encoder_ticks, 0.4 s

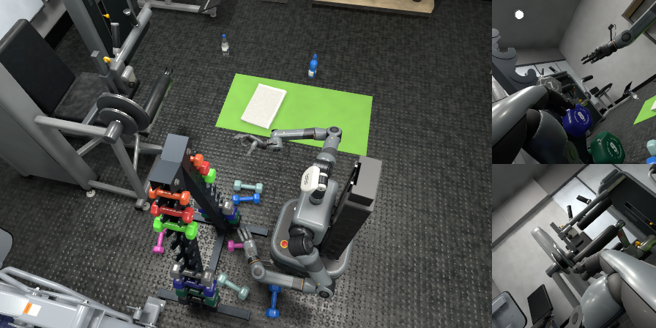R joints -15 77 7 119 -112 -16 -97, 533 -227 601, 50 87 6, 80 -48 36, 96, tips 17 -13 122, 29 106 123, 6 107 125, -13 40 72. L joints -43 21 5 123 -61 53 79, 351 187 357, 53 -57 -62, -41 47 -78, 96, tips 17 13 122, 29 -106 123, 6 -107 125, -18 -107 121. Torso joints 80. Base. Camera 69 760 2234, 21 -47 -86, -94 -35 -4
1879,2923,2122,3404,776,1863,939,96,17,-13,122,29,106,123,6,107,125,-13,40,72,1554,2290,2108,3450,1350,2653,2949,96,17,13,122,29,-106,123,6,-107,125,-18,-107,121,80,0,0,2048

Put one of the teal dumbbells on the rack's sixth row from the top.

1865,2928,2123,3403,781,1878,938,88,17,-4,124,28,97,125,6,97,125,-13,40,68,1554,2290,2108,3450,1350,2654,2949,96,17,13,122,29,-106,124,6,-107,125,-18,-107,121,80,0,0,2048
